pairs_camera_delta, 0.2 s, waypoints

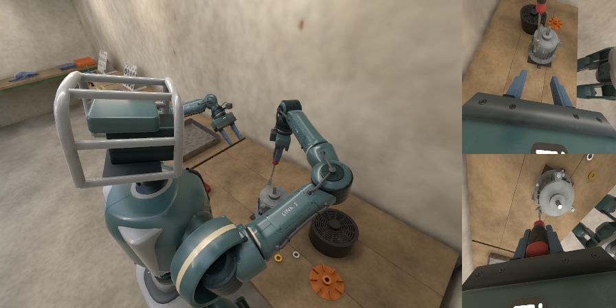R 186 5 839, -5 74 67, -17 65 -74, 29. L 16 -68 978, 53 85 -2, -76 46 -46, 48. Base. Camera 869, -10 -79 -61

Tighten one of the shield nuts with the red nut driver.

R: position x=+0 y=+2 z=+2 rotation rx=+0.0 ry=+0.0 rz=+0.1 grip=-29 | base forward=+0 left=+0 turn_left=+0.0
